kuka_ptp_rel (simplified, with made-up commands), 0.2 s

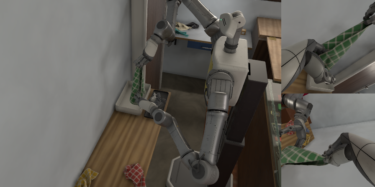R joints 122 47 -99 130 49 -32 31, 507 128 581, 63 11 -77, -17 98 0, 0, tips 18 46 135, 28 52 135, 7 53 137, -12 51 131. L joints -5 56 -34 138 -4 -14 129, 454 135 392, 14 -98 -14, -99 -14 0, 65, tips 12 -10 134, 25 -91 135, 7 -92 135, -12 -92 132. Torso joints 906. Base. Camera 178 1222 1371, 21 -72 -66, -96 -29 1

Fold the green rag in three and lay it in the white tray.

L: PTP_REL {A1 0.15, A2 0.30, A3 0.03, A4 -0.40, A5 0.33, A6 0.64, A7 0.03}
L: GRIP(58.1)
L: SET_thumb({thumb_x 0.6, thumb_y -4.3, thumb_z 0.0})
L: SET_index({index_x 0.0, index_y 4.7, index_z 0.0})
L: SET_middle({middle_x 0.0, middle_y 4.2, middle_z 0.0})
L: SET_ring({ring_x 0.0, ring_y 4.2, ring_z 0.0})
